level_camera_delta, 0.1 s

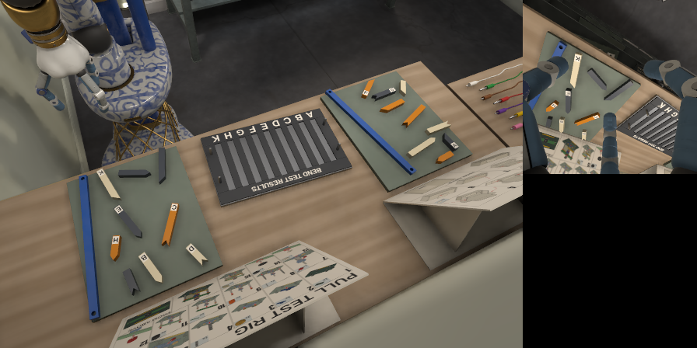R -371 539 503, -1 100 0, 90 1 44, 88, tips 0 -57 147, 43 25 147, -43 25 147. Base. Camera 751, 2 87 50, 100 -3 0

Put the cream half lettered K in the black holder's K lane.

R502535470499494500482t500509500i490494500m510494500
